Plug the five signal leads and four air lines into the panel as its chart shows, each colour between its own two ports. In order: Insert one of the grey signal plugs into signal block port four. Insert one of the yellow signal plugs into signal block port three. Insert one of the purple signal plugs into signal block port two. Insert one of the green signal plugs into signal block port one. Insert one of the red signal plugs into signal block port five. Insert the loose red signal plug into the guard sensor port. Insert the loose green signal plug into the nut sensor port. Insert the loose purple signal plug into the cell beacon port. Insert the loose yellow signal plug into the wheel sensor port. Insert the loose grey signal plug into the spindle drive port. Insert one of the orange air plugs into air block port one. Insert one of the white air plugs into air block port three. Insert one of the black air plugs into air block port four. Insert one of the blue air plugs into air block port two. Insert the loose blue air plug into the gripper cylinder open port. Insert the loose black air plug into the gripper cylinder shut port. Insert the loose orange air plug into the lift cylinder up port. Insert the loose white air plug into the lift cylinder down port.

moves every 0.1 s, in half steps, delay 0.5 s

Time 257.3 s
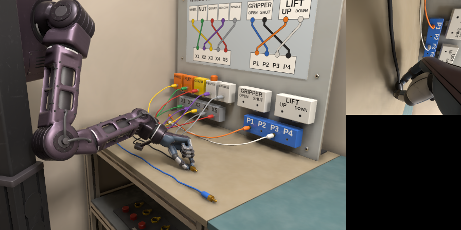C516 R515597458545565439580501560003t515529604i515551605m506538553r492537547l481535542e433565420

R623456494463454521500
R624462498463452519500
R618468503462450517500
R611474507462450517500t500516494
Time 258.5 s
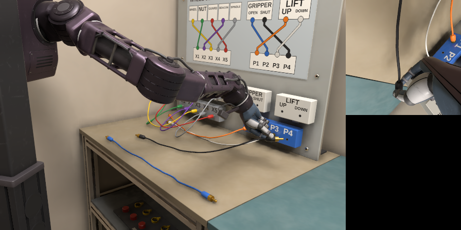C516 R578575459578544455503569573003t515529604i515551605m506538553r492537547l481535542e498523418

R506542558485454497500
R510538545491472497500
R508530533498486500500
R500520520
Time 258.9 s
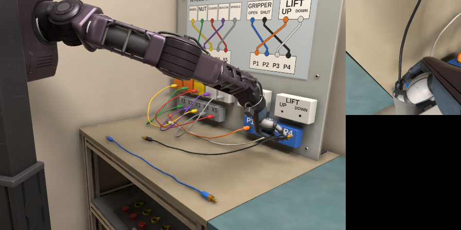C516 R586579469590539482475581553003t515529604i515551605m506538553r492537547l481535542e506514428

hold
hold
R494498499
hold
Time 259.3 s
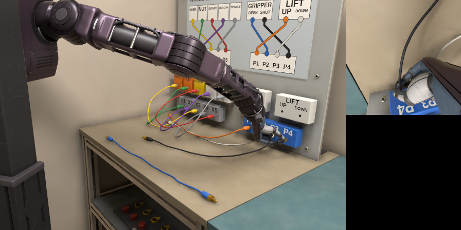C516 R589587479593537500466585540003t515529604i515551605m506538553r492537547l481535542e508519438

hold
hold
hold
hold
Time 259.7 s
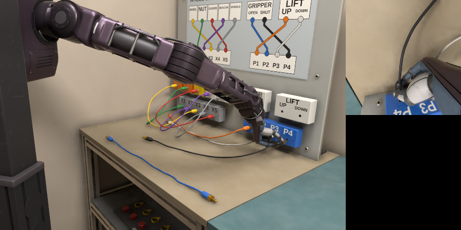C516 R588588480593537501466585540003t515529604i515551605m506538553r492537547l481535542e507520439

R494498499
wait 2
Rt499515494i501485494
hold
R498496500
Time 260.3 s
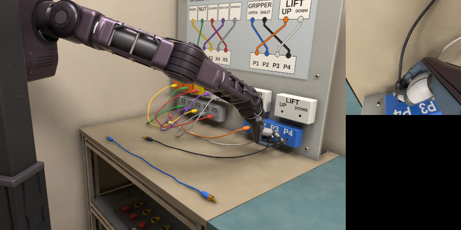C516 R588588480593537501466585540003t515529604i515551605m506538553r492537547l481535542e507520438

R500494502500496498500
R505492503501494496500
R505492505
R505496507
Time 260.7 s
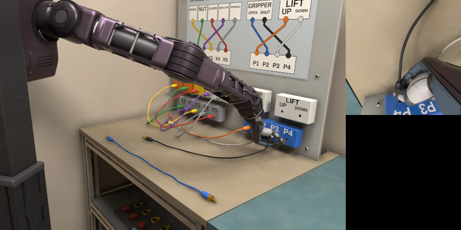C516 R588588480593537501466585540003t514529604i513551605m506538553r492537547l481535542e508520438

R503498508
R503498508
R501498506
hold
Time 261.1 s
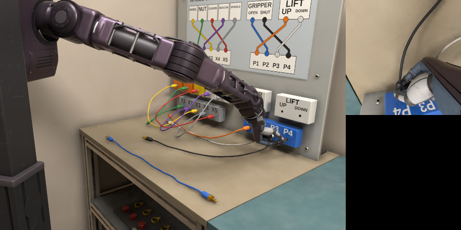C516 R589586480593535504466585540003t514529604i513551605m506538553r492537547l481535542e508520438

hold
R496498499
R491496495
R489496494
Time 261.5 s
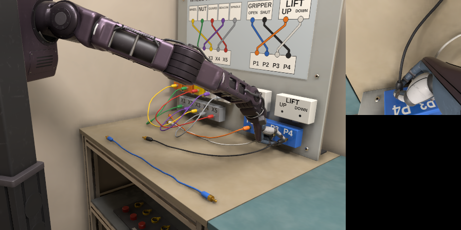C516 R590587481593536504466585540003t514529604i513551605m506538553r492537547l481535542e507522440

R486498492
R489498496
hold
R496498501
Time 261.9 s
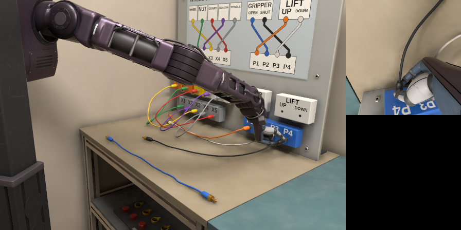C516 R590587481593535504466585540003t514529604i513551605m506538553r492537547l481535542e507521439

hold
hold
R500500502498500502500
R503502504
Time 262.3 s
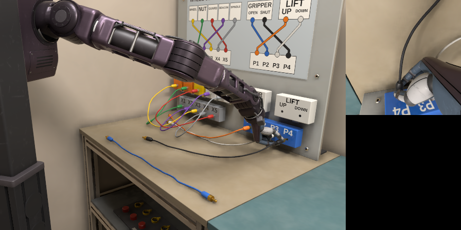C516 R588586480593535504466585540003t514529604i513551605m506538553r492537547l481535542e508519438

R503502508498500502500
R503502508
R503500508
R505498505
Rt499515495i503484494
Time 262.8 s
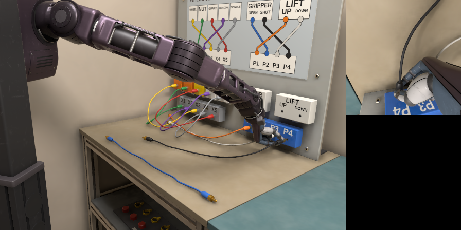C516 R589587480593536504465585539003t514529604i513551605m506538553r492537547l481535542e508520439

R498498502
hold
hold
hold
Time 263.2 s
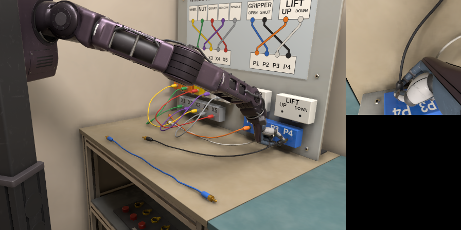C516 R590587481593537504465585539003t514529604i513551605m506538553r492537547l481535542e507522441

R503498504t501523490i504477489l500500501
R507496507t501527488i504474487
R512496508t501527487i505473486
R512494510
